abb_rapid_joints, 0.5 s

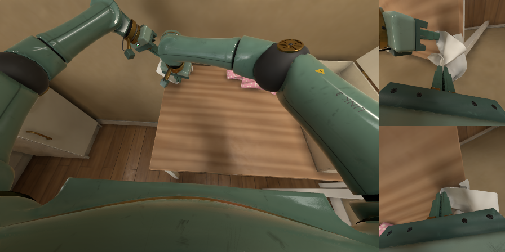R joints 95 -9 -101 55 93 -81 105, 621 78 31, 38 1 -93, 17 98 8, 2. L joints 87 33 -73 63 125 -74 22, 678 149 106, 22 -61 -76, 41 76 -50, 2. Torso joints 246. Base. Head 3 64. Camera 168 3 459, 44 3 -90, 6 -100 0
T_ROB_R: MoveAbsJ [95.3,-8.9,-101.3,55.0,92.8,-81.5,104.9], vmax, fine, tool0;
T_ROB_R: g_MoveTo 1.8;
T_ROB_L: MoveAbsJ [87.2,33.0,-73.4,63.2,125.2,-73.6,21.7], vmax, fine, tool0;
T_ROB_L: g_MoveTo 2.3;
Set_torso [246.4];
Set_base [0.0,0.0,0.0];
Set_head [3.3,63.6];

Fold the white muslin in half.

T_ROB_R: MoveAbsJ [97.4,6.7,-100.2,80.0,93.0,-80.9,102.2], vmax, fine, tool0;
T_ROB_R: g_MoveTo 0.0;
T_ROB_L: MoveAbsJ [87.5,36.4,-76.2,76.5,119.5,-72.6,27.3], vmax, fine, tool0;
T_ROB_L: g_MoveTo 0.0;
Set_base [0.0,0.2,0.0];
